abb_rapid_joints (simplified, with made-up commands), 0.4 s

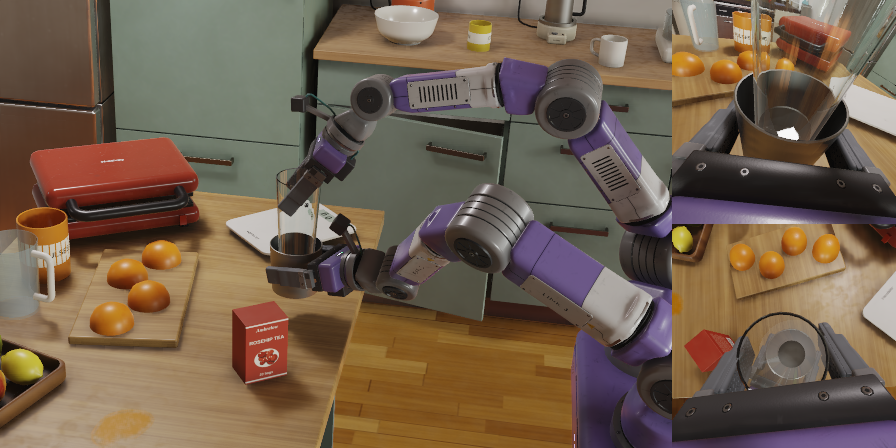R joints -42 41 -55 76 23 41 162, 645 -147 1131, 58 5 -81, 9 -100 1, 78. L joints -17 61 14 92 15 -44 140, 645 -152 999, 89 -38 -24, -39 -92 1, 89. Torso joints 212. Camera 301 1515 1899, 14 -89 -43, -98 -18 4
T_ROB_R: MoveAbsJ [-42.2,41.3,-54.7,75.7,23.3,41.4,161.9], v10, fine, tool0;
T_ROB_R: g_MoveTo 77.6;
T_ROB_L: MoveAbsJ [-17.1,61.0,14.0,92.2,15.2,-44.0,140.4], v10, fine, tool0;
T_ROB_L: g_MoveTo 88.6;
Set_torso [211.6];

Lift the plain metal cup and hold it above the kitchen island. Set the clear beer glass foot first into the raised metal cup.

T_ROB_R: MoveAbsJ [-41.0,42.0,-52.8,80.1,24.8,36.0,159.9], v100, fine, tool0;
T_ROB_R: g_MoveTo 67.6;
T_ROB_L: MoveAbsJ [-17.1,61.0,14.0,92.3,15.2,-44.1,140.4], v10, fine, tool0;
T_ROB_L: g_MoveTo 78.7;
